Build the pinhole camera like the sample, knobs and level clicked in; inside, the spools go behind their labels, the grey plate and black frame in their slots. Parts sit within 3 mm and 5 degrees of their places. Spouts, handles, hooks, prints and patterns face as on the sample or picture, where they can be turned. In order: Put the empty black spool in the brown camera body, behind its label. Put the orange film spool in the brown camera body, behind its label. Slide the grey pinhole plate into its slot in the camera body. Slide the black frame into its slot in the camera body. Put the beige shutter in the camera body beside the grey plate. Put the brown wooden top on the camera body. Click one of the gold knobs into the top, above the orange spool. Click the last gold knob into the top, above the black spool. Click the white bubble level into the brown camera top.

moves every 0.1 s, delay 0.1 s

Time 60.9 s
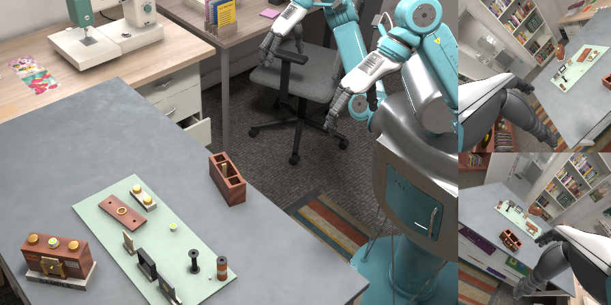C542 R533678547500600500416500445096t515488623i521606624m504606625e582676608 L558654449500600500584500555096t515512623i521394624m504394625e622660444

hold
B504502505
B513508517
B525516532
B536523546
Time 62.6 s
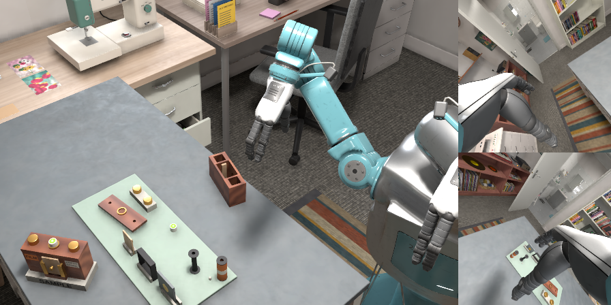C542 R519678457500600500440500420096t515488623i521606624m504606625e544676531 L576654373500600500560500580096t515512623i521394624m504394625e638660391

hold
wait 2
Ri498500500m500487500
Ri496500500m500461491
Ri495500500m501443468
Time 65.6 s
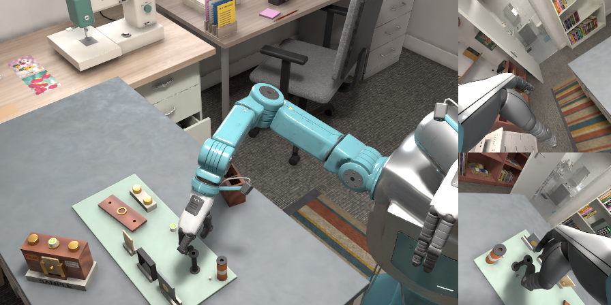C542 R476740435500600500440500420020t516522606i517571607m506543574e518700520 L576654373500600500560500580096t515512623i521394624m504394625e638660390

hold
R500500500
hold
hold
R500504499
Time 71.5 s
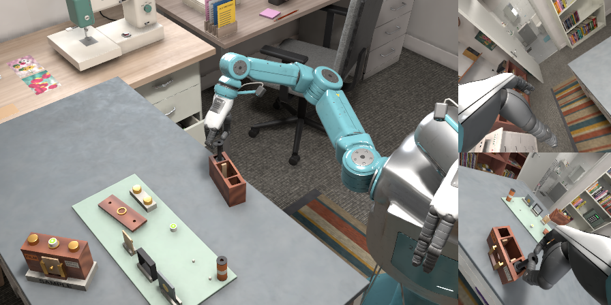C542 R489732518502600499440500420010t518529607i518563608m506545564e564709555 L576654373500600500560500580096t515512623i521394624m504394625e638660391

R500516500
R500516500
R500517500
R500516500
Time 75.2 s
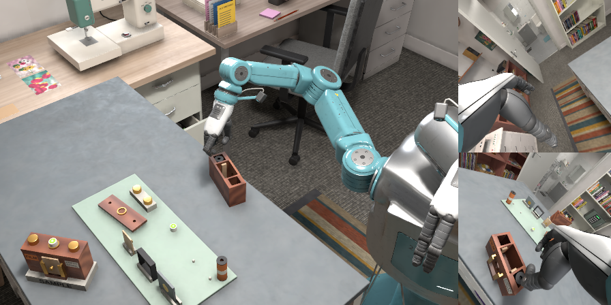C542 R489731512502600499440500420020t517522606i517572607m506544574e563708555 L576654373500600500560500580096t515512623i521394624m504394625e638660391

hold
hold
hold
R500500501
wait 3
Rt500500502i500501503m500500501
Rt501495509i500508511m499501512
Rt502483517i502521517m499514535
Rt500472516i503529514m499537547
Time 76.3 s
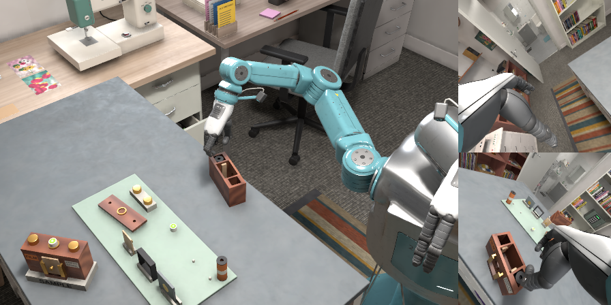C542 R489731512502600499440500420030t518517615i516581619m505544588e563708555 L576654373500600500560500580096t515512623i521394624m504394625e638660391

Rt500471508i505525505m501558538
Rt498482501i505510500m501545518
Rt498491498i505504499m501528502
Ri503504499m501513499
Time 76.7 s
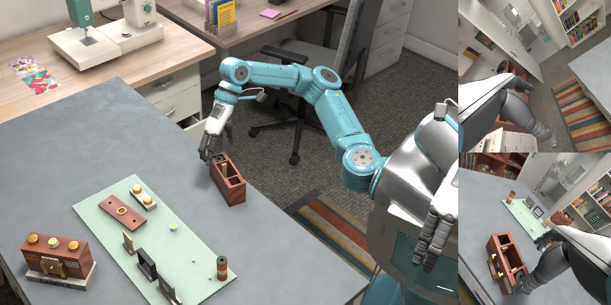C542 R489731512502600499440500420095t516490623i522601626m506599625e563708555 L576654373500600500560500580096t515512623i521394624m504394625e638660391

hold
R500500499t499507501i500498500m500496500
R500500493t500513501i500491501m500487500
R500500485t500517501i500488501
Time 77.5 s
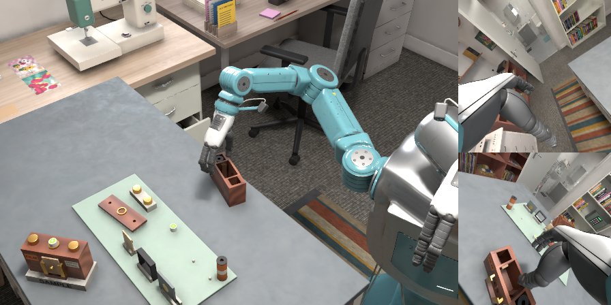C542 R490732495502600499440500420059t515511624i523586626m506584625e559705553 L576654373500600500560500580096t515512623i521394624m504394625e638660391

R501502448t500505500i500491500m500495500
R501503448i500495500m500496500
R501503448500500500500t500501500i500500499m500499500
R501502448t500505500i500498500m500497500
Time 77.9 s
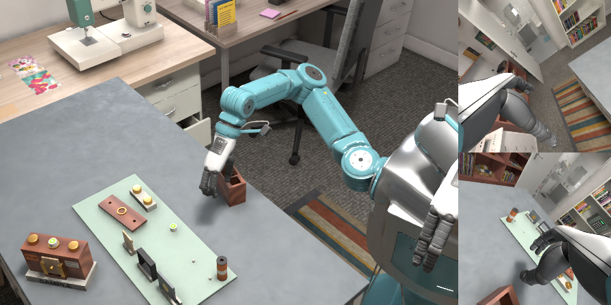C542 R490733473501600500440501420047t515516624i523578625m506578625e548701547 L576654373500600500560500580096t515512623i521394624m504394625e638660391

R501502447500500501500t500499500i500499500m500500501
R501503447t500503500i500497500m500498500
R501503448t500499500i501500500m500501500
R501503449
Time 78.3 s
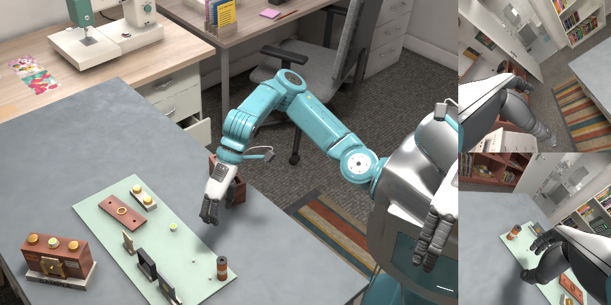C542 R491734451501600500440501420044t515518624i524576625m506576625e531702536 L576654373500600500560500580096t515512623i521394624m504394625e638660391

R500503457i500501500m500501500e454539461
R500503468e457558456
R500502474e465564452
R500502475500500501500e475547453
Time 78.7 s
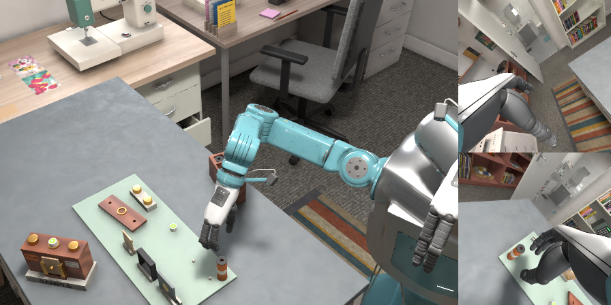C542 R491735436501600500440500420045t515517624i524577625m506577625e514723518 L576654373500600500560500580096t515512623i521394624m504394625e638660390

R501504477e485526464
R502505483
R501504491
hold
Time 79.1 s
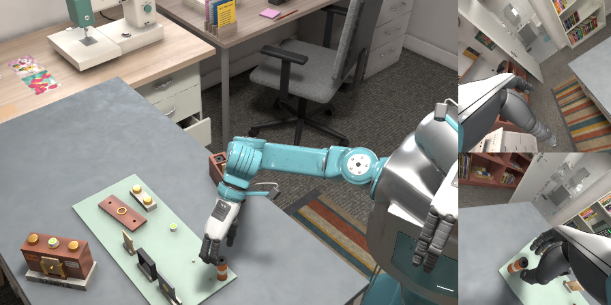C542 R492736429500600500440500420045t515517624i524577625m506577625e509731507 L576654373500600500560500580096t515512623i521394624m504394625e638660390

R500500500
hold
Rt500501500i500499500m500499500
R500505500t500505500i500495500m500495500
R500511500
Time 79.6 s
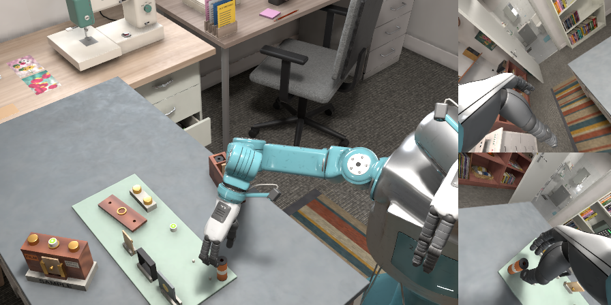C542 R492737429500600500440500420043t515518624i524576625m506576625e510731507 L576654373500600500560500580096t515512623i521394624m504394625e638660390

R500514500i500495500m500495500
R500515500t500504500i500495500m500495500
R500511500i500495500m500495500
R500505500t500503500i500495500m500495500
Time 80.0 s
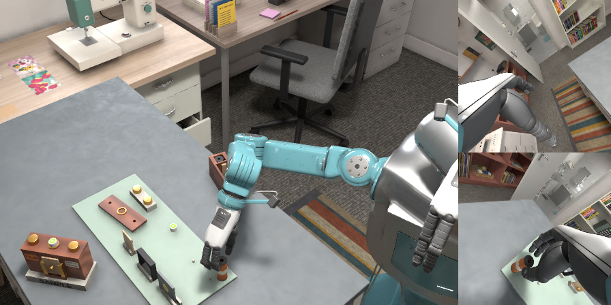C542 R492743429500600500440500420032t515523624i524569625m506570625e511731511 L576654373500600500560500580096t515512623i521394624m504394625e638660390

Rt500504500i500495500m500495500
Ri500495500m500495500
Rt500504500i500495500m500495500
Rt500504500i500495500m500495500
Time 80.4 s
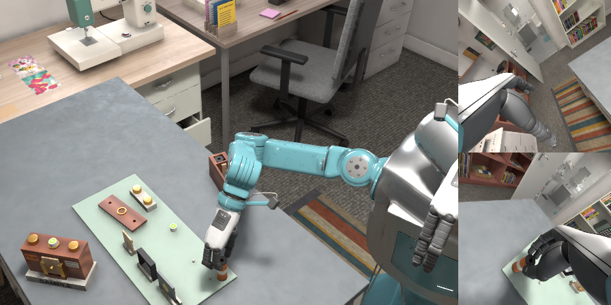C542 R492743429500600500440500420022t516526624i524563625m506564625e511731511 L576654373500600500560500580096t515512623i521394624m504394625e638660390

Rt500504500i500495500m500495500
Rt499500500i500499500m500499500
Rt500507498i499498499m500497498
Rt501513496i499496498m500495497
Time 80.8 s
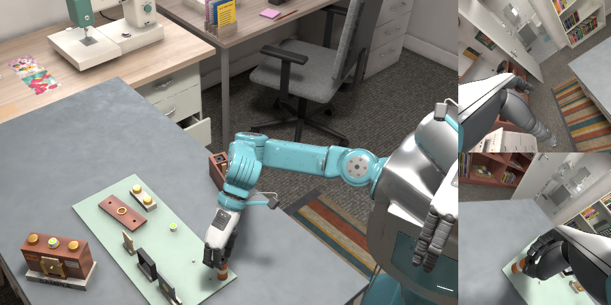C542 R492743429500600500440500420020t515527625i524561626m506562626e511731511 L576654373500600500560500580096t515512623i521394624m504394625e638660390

Rt501517495i499494498m500493497
Ri499493498
Rm499492497
Ri499493498m499491496
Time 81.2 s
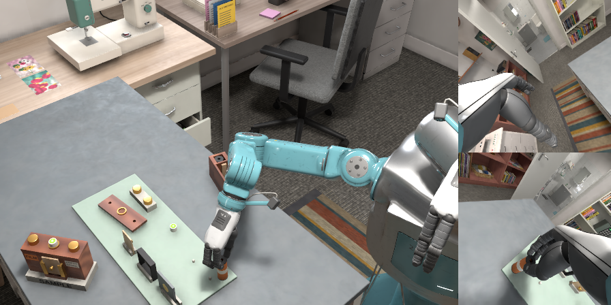C542 R492743429500600500440500420017t516529624i524560625m506562625e511731511 L576654373500600500560500580096t515512623i521394624m504394625e638660390

hold
hold
R500493500
R500485502
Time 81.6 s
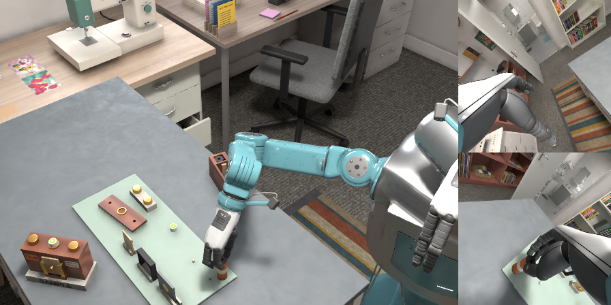C542 R492742429500600500440500420017t516529624i524560625m506562625e511731511 L576654373500600500560500580096t515512623i521394624m504394625e638660390

R501477512
R503474523
R503479527499500500500
R504489525e525451544
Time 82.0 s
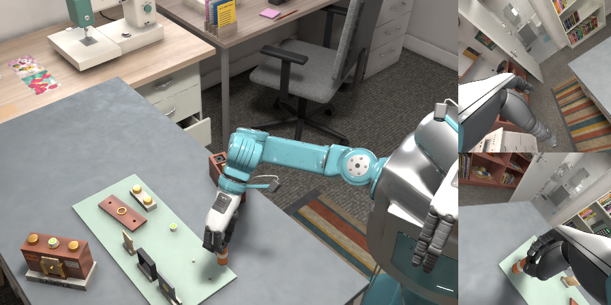C542 R493733436500600499440499420017t516529624i524560625m506562625e513724517 L576654373500600500560500580096t515512623i521394624m504394625e638660390

R504493523
R504493524
R504492532
R504491543
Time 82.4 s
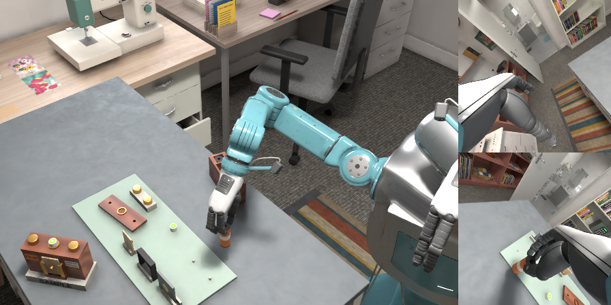C542 R494730447500600500440500420017t516529624i524560625m506562625e528704534 L576654373500600500560500580096t515512623i521394624m504394625e638660390

R506490550
R507490550
R507490550500500500500
R506490550
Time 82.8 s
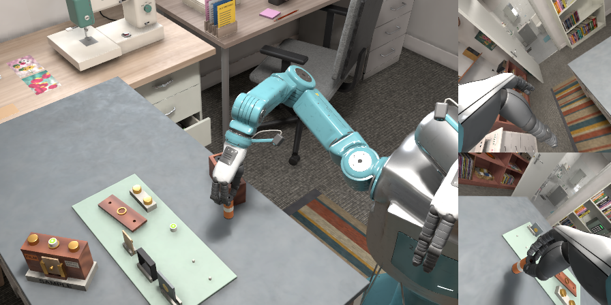C542 R496725468500600499440499420017t516529624i524560625m506562625e546701547 L576654373500600500560500580096t515512623i521394624m504394625e638660390

R507490550500500500500
R506492549
R506497543500500500500
R504502535
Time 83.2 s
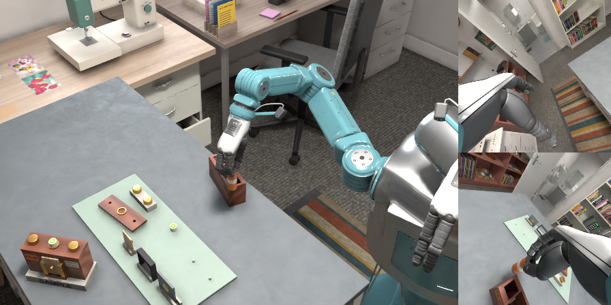C542 R499723489499600498440498420017t516529624i524560625m506562625e560705553 L576654373500600500560500580096t515512623i521394624m504394625e638660390

R503504523
R501505510
R500504502
R500502500
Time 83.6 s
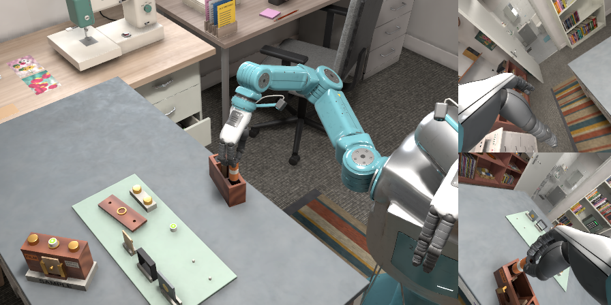C542 R500724495499600498440498420017t516529624i524560625m506562625e564708555 L576654373500600500560500580096t515512623i521394624m504394625e638660390

hold
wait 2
R500501500
R501502499
R501504499
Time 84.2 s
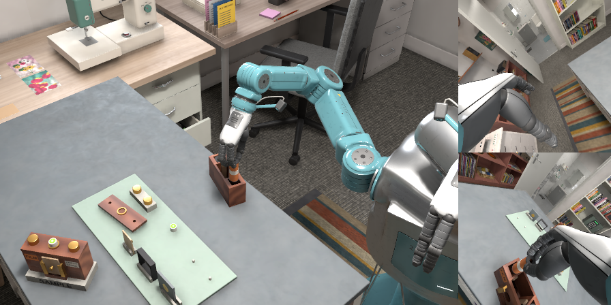C542 R500725495499600498440498420017t516529624i524560625m506562625e564708555 L576654373500600500560500580096t515512623i521394624m504394625e638660390

R500507500
R500510500
R500512500
R500514500
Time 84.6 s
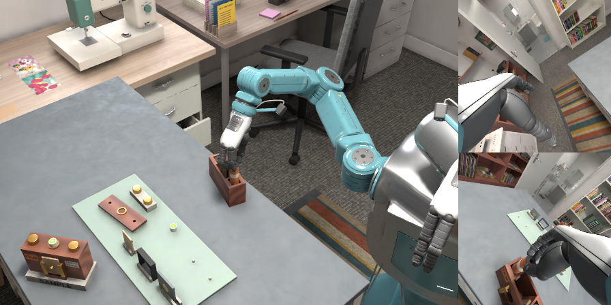C542 R500729495499600498440498420017t516529624i524560625m506562625e565709555 L576654373500600500560500580096t515512623i521394624m504394625e638660390

R500516500
R500517500
R500517500
R500516500
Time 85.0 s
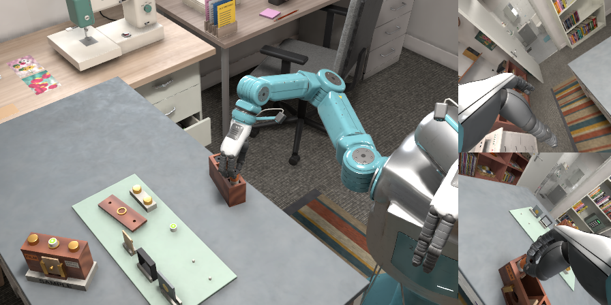C542 R500736495499600498440498420017t516529624i524560625m506562625e567712556 L576654373500600500560500580096t515512623i521394624m504394625e638660390

R501514500
R500508500
hold
hold
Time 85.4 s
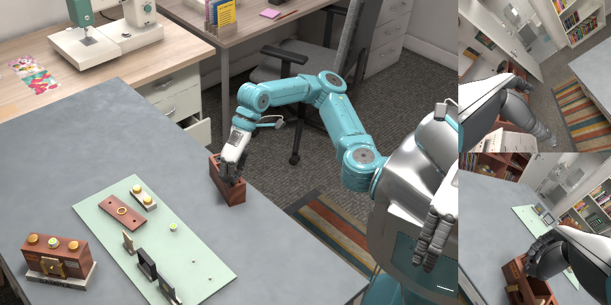C542 R500740495499600498440498420017t516529624i524560625m506562625e568713556 L576654373500600500560500580096t515512623i521394624m504394625e638660390

hold
Rt500507499i499497499m500496499
R500500500t500501500i500499500m500499500
Rt500499500i500501500m500501500
R500501500t500499500i500502500m500502500
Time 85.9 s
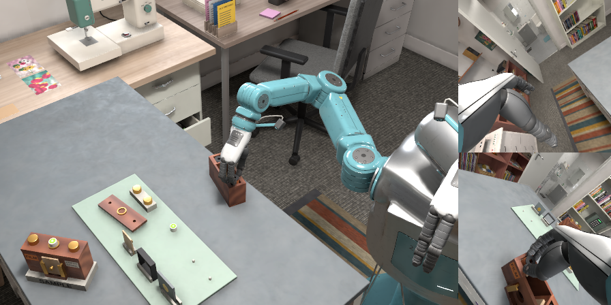C542 R500740495499600498440498420019t515527624i524561625m506562626e568713556 L576654373500600500560500580096t515512623i521394624m504394625e638660390

Rt500499500i500503500m500503500
R500500500t500498500i500503500m500503500
Rt500494500i500508500m500507500
Rt500496500
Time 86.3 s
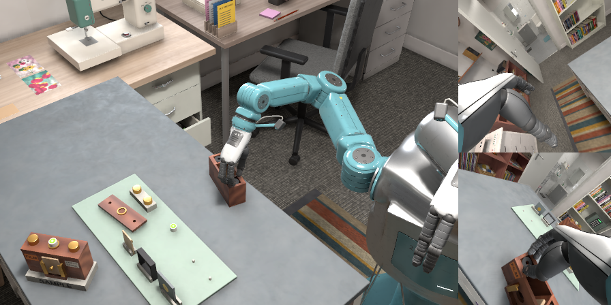C542 R500740495499600498440498420026t515525624i524565625m506566625e568713556 L576654373500600500560500580096t515512623i521394624m504394625e638660390

Ri500506500
hold
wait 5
R500501500
R500500500
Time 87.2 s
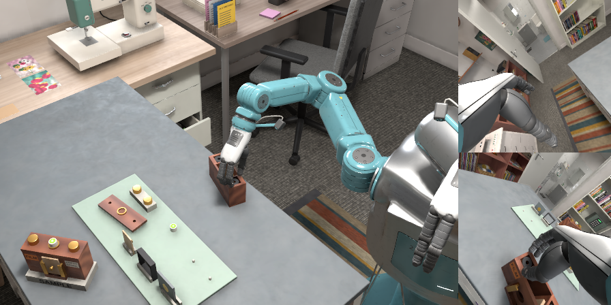C542 R500740495499600498440498420033t515522624i524571625m506571626e568713556 L576654373500600500560500580096t515512623i521394624m504394625e638660390

R500498500
R500494499
R499488497
R493485487500501500500
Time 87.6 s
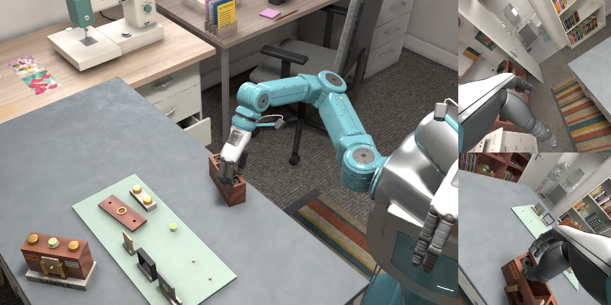C542 R500738494499600498440498420033t515522624i524571625m506571626e567712556 L576654373500600500560500580096t515512623i521394624m504394625e638660390

R483488470500503500500
R476494456500504500500
R474498450500504500500e451489481
R474500450500504500500e449495477
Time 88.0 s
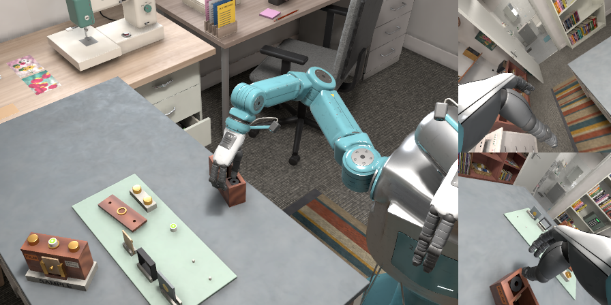C542 R493734481500600499437499422033t515522624i524571625m506571626e551706550 L576654373500600500560500580096t515512623i521394624m504394625e638660390

R473501450500504501500
R473502450500504501500
R473502450500504500500
R473502450500504500500
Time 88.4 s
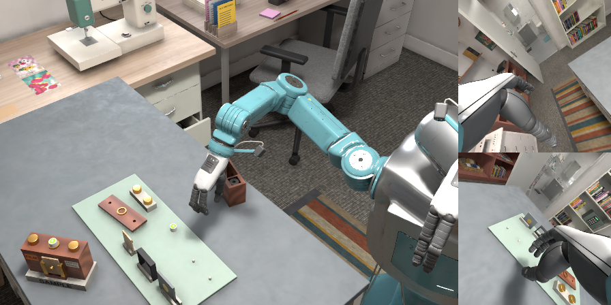C542 R482734459500600499433499426033t515522624i524571625m506571626e529708536 L576654373500600500560500580096t515512623i521394624m504394625e638660390

R473502450500504501500
R473501450500504501500
R474501450500504501500e464539432
R474502449500504501500
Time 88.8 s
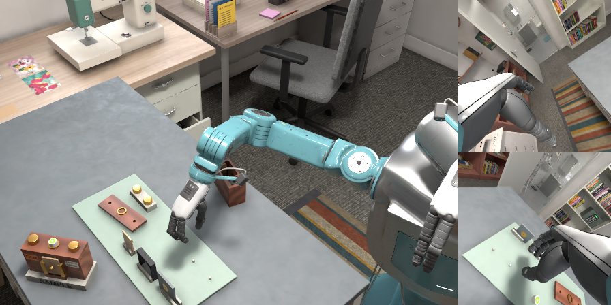C542 R470735438501600499428500430033t515522624i524571625m506571626e510725510 L576654373500600500560500580096t515512623i521394624m504394625e638660390

R475502450501504501500
R479504458501503501500
R485505471
R491506484
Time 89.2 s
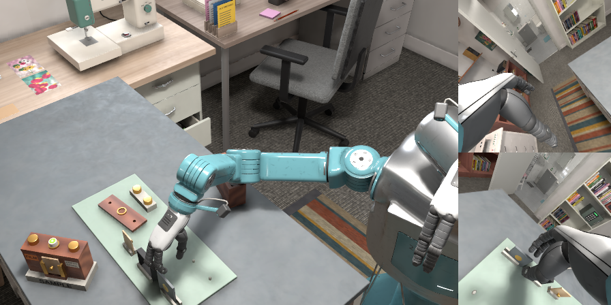C542 R462737420501600500425500434033t515522624i524571625m506571626e505729490 L576654373500600500560500580096t515512623i521394624m504394625e638660390

R498501500500500500500
R498501500
hold
hold
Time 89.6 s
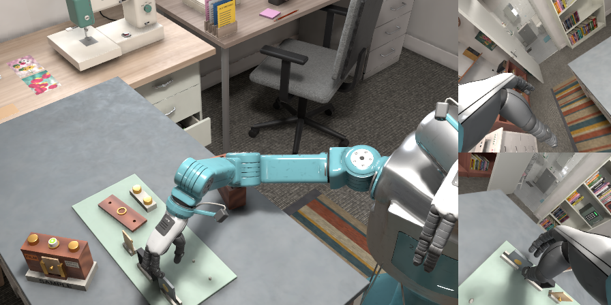C542 R462737420501600499424500435033t515522624i524571625m506571626e505729490 L576654373500600500560500580096t515512623i521394624m504394625e638660390

hold
R499501500500500500500
Re500494504
hold
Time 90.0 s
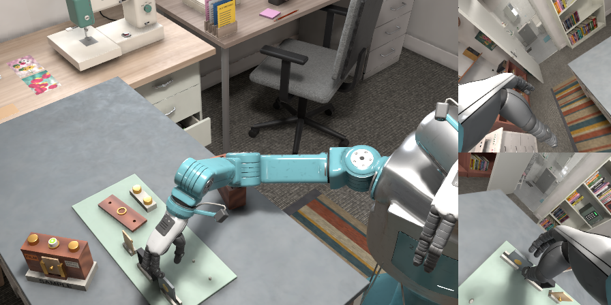C542 R462737420501600500424501435033t515522624i524571625m506571626e505728490 L576654373500600500560500580096t515512623i521394624m504394625e638660390

Re500492506
hold
hold
hold
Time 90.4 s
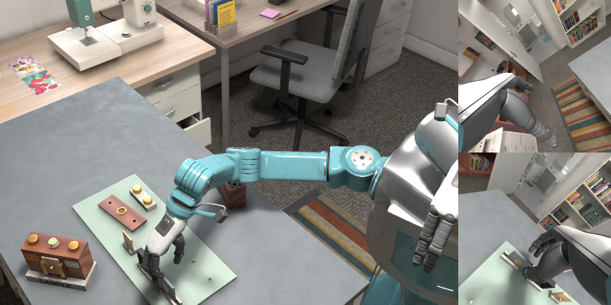C542 R461737420501600499424500435033t515522624i524571625m506571626e505726492 L576654373500600500560500580096t515512623i521394624m504394625e638660390

hold
R500498500 L500498501
R500493501e501498497 L501493502e500495504
R501486501e503493496 L502486503499500500500e501488506
R502478501499500501500e505486495 L502479503499500501500e500482513
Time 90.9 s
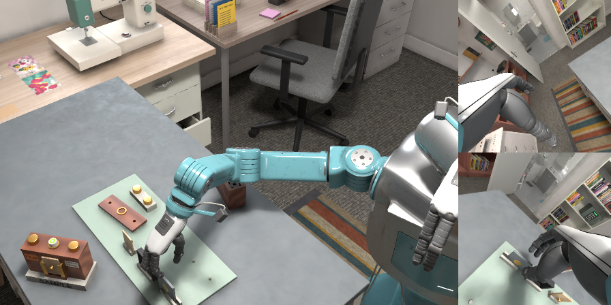C542 R461735420501600499424500435033t515522624i524571625m506571626e506725491 L576652373500600500560500580096t515512623i521394624m504394625e638657393

R501474501e505483493 L501474502e492480538
R500472501e505480491 L503469504e496477537
R500474500e505478492 L507467510498500501500e504475523
R501476499e506477494 L510465511497500501500e509473513
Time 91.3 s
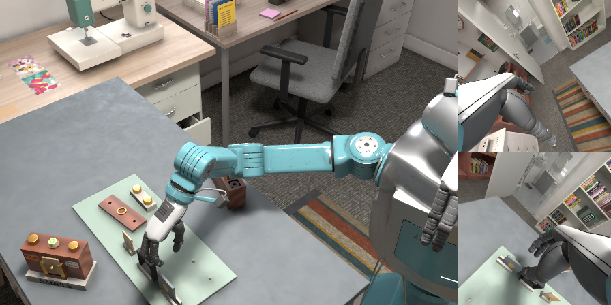C542 R462723421500600498424499435033t515522624i524571625m506571626e508716488 L578640376498600499560502580096t515512623i521394624m504394625e638647405

R500477499e506477495 L510464513497499501500e510473513
R499477500e506477495 L509464515498499501500e510473513
R500478500e506478495 L509466514498500501500e510474513
R500479499e506478495 L509467513e509474512
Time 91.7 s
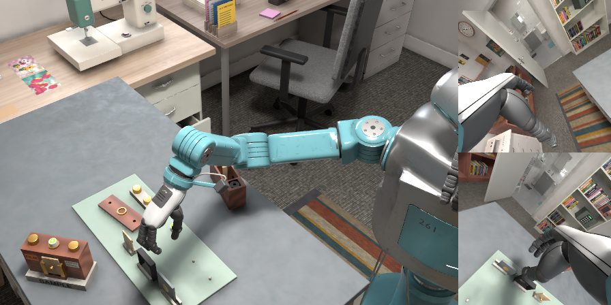C542 R462713420500600499424499435033t515522624i524571625m506571626e511707486 L582625381495600494559508580096t515512623i521394624m504394625e642636411

R499479499e506477494 L510466513499500500500e510474512
R499481499e506478494 L509468512498500501500e509474511
R499486499501500500500e507482496 L506475509e507476503
R499494499e505490495 L503487505e504486499
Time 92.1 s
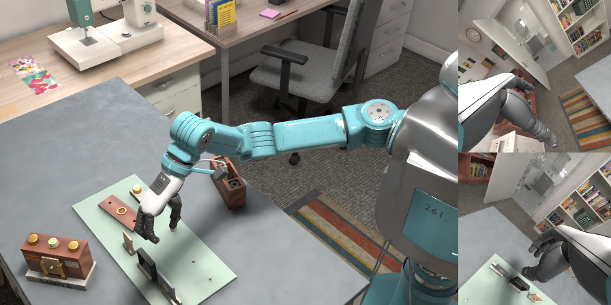C542 R462704420501600499424500435033t515522624i524571625m506571626e514698483 L586612386493599491560512580096t515512623i521394624m504394625e645625414

Re502499496 Le501496499
hold
R500499500
hold
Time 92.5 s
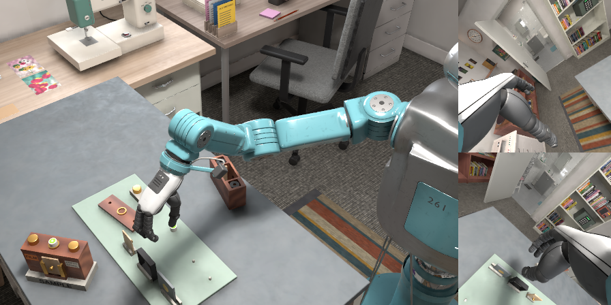C542 R461704420501600500424500435033t515522624i524571625m506571626e514698482 L586610387494599491560511580096t515512623i521394624m504394625e646624414

hold
B501500499
B508496489
B519490475
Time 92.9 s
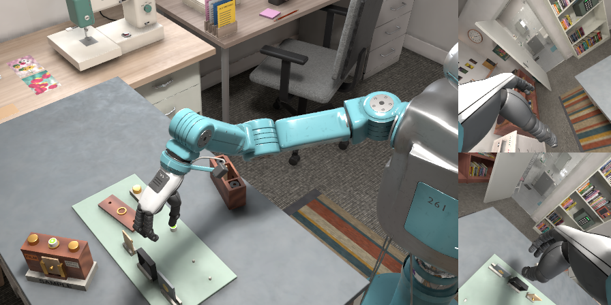C542 R461704420501600500424500435033t515522624i524571625m506571626e513698484 L586610387493599491560511579096t515512623i521394624m504394625e644624413

B527487466
R496503500500500499500 B524489470
L500500499 B512495485
hold
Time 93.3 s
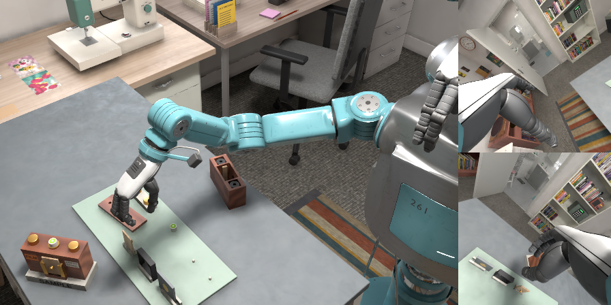C542 R446705432501600500419501442033t515522624i524571625m506571626e505698490 L567611388493599492567511574096t515512623i521394624m504394625e629624410

hold
hold
hold
hold
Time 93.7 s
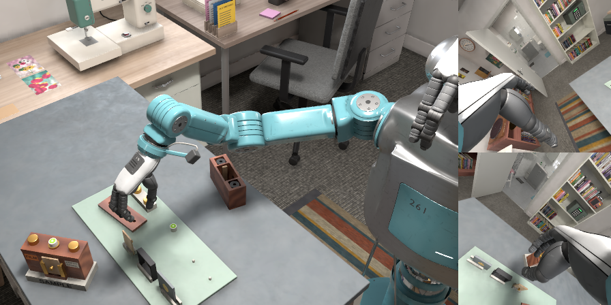C542 R447704432501600499419500442033t515522624i524571625m506571626e506698490 L569610388493599492566511574096t515512623i521394624m504394625e630624410

hold
hold
hold
R502507497t500503500i500497500m500497500
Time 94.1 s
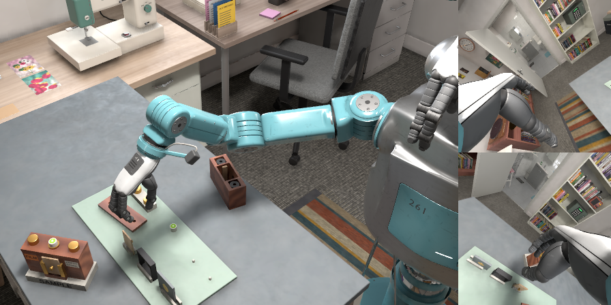C542 R447704432501600499419500442033t515522624i524571625m506571626e506698490 L569610388492599492566511574096t515512623i521394624m504394625e630624410

R506514493500499500500i500499500m500498500
R510526487500498500500t500508499i500496500m500496499
R514536482500496500500t500501500i500499500m500499500
R516543479500496500500t500506499i500496499m500496499
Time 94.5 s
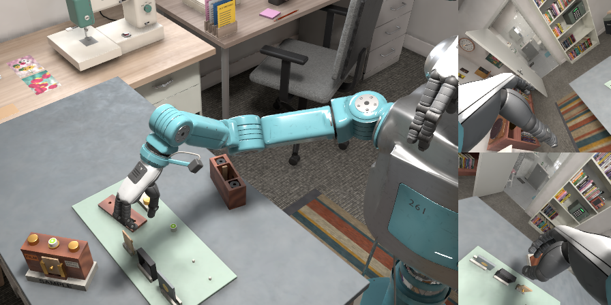C542 R450712428501600500420500440026t515527624i524568625m506568625e507704491 L569610388492599492566511574096t515512623i521394624m504394625e630624410

R517544478500496501500t500498500i500499500m501500500
R516543479500496501500t500499500
R515541481500497500500
R511532486499498500500
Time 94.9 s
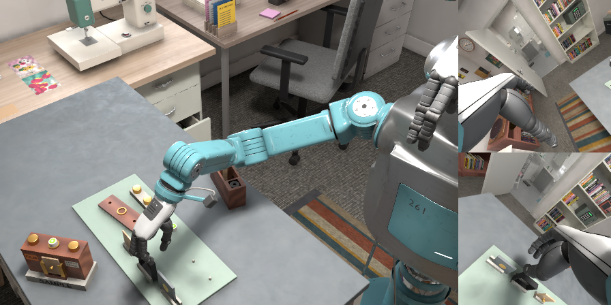C542 R457730420500600500424500436025t515527624i524567625m507567625e510715491 L569610388492599492566511574096t515512623i521394624m504394625e630624410

R506521492
R502510497500499500500
hold
hold
